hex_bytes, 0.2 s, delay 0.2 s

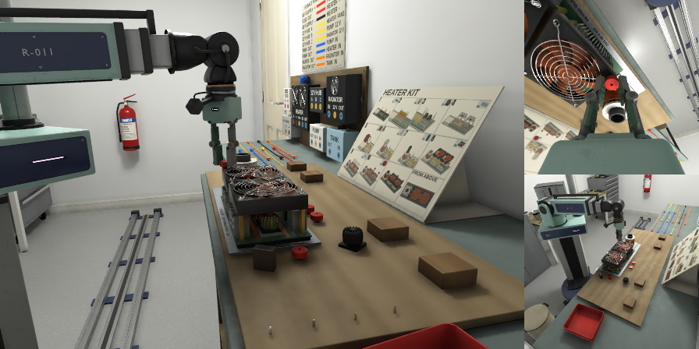R -88 150 776, 0 100 0, -90 0 44, 22. Base. Camera 276, -1 24 97, 100 3 0

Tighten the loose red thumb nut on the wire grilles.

8008008008007FF7F1A47800800800
